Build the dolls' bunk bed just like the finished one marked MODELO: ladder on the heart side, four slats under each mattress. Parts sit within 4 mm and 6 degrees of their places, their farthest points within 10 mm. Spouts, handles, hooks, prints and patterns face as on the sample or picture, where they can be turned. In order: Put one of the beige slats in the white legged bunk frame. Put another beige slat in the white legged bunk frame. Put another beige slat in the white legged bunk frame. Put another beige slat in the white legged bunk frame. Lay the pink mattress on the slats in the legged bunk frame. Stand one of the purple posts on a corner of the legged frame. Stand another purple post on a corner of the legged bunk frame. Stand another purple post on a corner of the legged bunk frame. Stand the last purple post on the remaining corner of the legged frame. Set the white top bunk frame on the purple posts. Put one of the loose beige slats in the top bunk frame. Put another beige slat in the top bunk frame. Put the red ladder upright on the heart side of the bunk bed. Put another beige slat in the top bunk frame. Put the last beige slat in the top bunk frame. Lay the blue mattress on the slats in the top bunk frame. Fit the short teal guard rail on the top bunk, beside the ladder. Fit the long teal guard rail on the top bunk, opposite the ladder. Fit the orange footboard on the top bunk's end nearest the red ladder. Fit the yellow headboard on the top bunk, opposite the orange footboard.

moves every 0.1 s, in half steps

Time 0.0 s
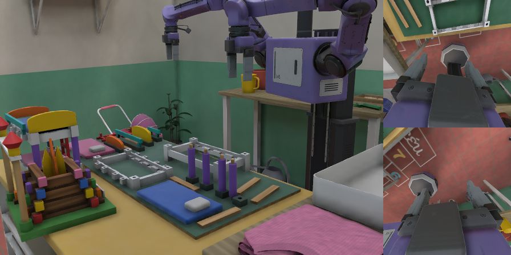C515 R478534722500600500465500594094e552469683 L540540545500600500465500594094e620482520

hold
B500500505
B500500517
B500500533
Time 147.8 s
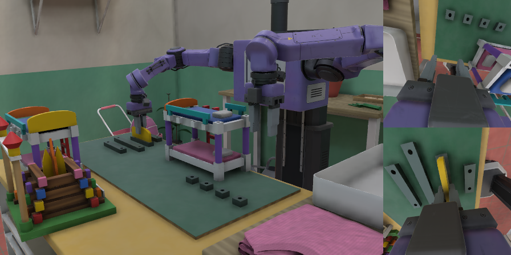C515 R447601617500600500579500561014e485529689 L547569484500600500438500579050e631510477

R500474500
R502444500
R507406494500498500500
R518376488500492500500
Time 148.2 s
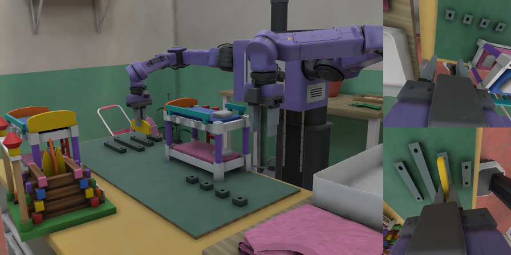C515 R447590616500600500579500562014e486528690 L547569484500600500438500579050e631510477

R539362473500484500500
R559358461500476500500e491478488
R578368445502468500500
R591380434502462500500
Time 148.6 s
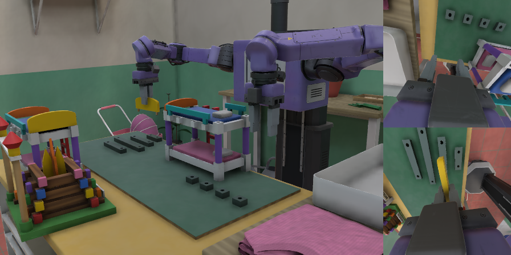C515 R457567609499600500569501572014e485524689 L547569484500600500438500579050e631510477

R600394422502456500500
R609406414500452498500
R613418405500450498500
R614428401500448498500
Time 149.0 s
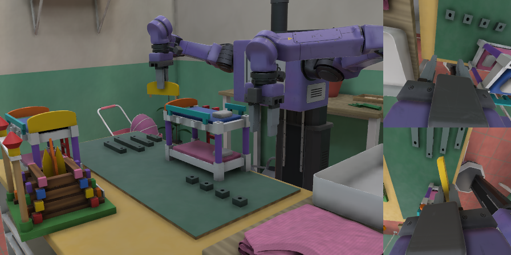C515 R476551594499600500546500589014e480514679 L547569484500600500438500579050e631510477

R615438393500446498500
R613446387500444500500
R612456381500444500500e489438368
R609462377500444498500e497452356
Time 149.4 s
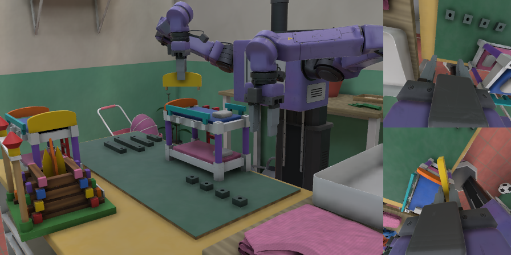C515 R495541575499600501515500599014e477501659 L547569484500600500438500579050e631510477

R606470372500442498500e505466348
R601478367500442498500e517476343
R598486363498442498500e528488341
R595492358498442498500e540500340
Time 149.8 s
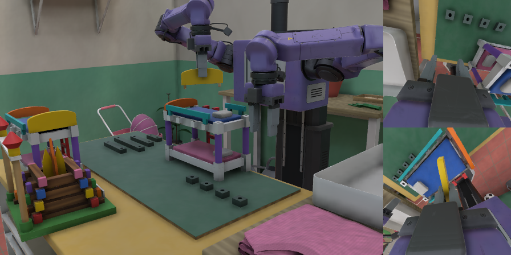C515 R512537552500600501480499598014e479496632 L547569484500600500438500579050e631510477

R591504357498442498500e551516342
R584518356498442498500e560530347
R577542359498446498500e565550358
R565564372498452498500e564564374
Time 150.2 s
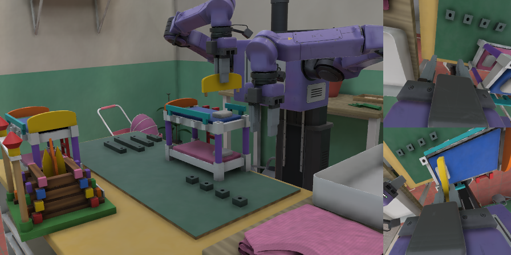C515 R526541528500600501449499586014e489499605 L547569484500600500438500579050e631510477

R548582406498464500500e545568411
R529584443496478501500e522562447
R513560475
R504532491
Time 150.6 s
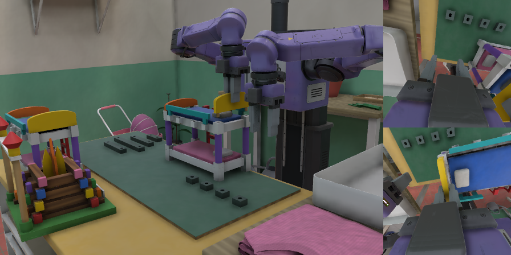C515 R531553518500600500439500579014e495510593 L547569484500600500438500579050e631510477

hold
hold
R502500500
hold
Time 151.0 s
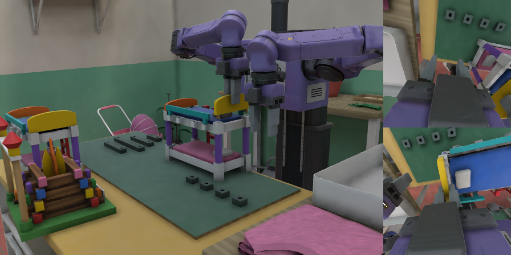C515 R531554518500600500439500579014e495511593 L547569484500600500438500579050e631510477

R500506502502498500500
R500512502
R500516500
R500518500
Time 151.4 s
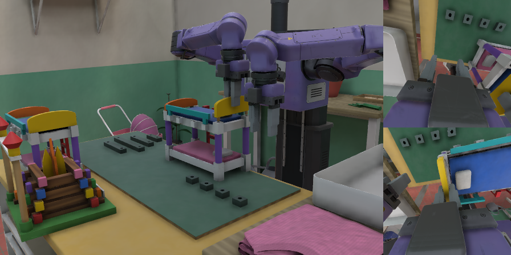C515 R531556518500600501438500578014e495511593 L547569484500600500438500579050e631510477

R500516500
R500516500
hold
R500512500
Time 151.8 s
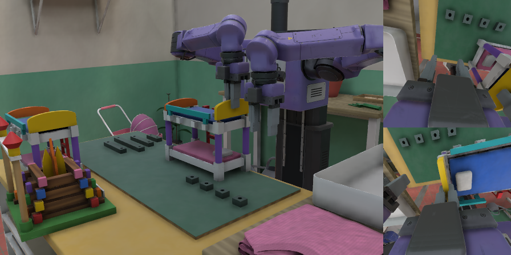C515 R531557518500600500438500578010e495512593 L547569484500600500438500579050e631510477

hold
hold
hold
R500516500
